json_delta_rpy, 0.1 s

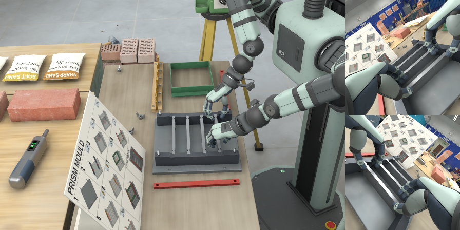R 414 18 74, 9 24 -97, 98 -19 4, 22, tips 12 23 104, 18 57 105, 3 57 105, -10 57 102. L 464 131 73, -8 -30 -95, -88 47 -7, 22, tips 13 -22 105, 17 -57 105, 3 -56 105, -11 -60 102. Base. Camera 997 1094 1065, -28 -73 -63, -92 40 -5

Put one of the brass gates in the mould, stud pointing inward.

{"right": {"position": {"x": 0.6, "y": 0.5, "z": -0.7}}, "left": {"position": {"x": 0.6, "y": 0.1, "z": -0.3}}}
